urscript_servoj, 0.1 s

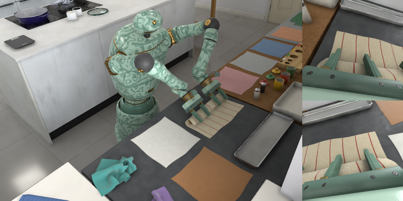R joints 137 10 -141 112 -162 68 111, 654 -93 810, 82 0 -58, 0 -100 1, 60. L joints 137 10 -140 112 -163 70 112, 649 92 811, 82 1 -58, 1 -100 0, 61. Torso joints 141. Base. Camera 1233 -1026 1734, -58 55 -60, 72 69 -6
servoj([2.3990, 0.1829, -2.4579, 1.9482, -2.8333, 1.1895, 1.9440]) # right
rq_move(116) # right
servoj([2.3997, 0.1822, -2.4493, 1.9634, -2.8363, 1.2144, 1.9546]) # left
rq_move(115) # left
set_torso([0.141])
set_base([0.000, 0.000, 0.0000])

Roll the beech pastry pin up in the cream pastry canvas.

servoj([2.3762, 0.1863, -2.4560, 1.9057, -2.8300, 1.1639, 1.9345]) # right
servoj([2.3840, 0.1715, -2.4606, 1.9201, -2.8281, 1.1804, 1.9601]) # left
set_base([0.000, 0.000, 0.0002])
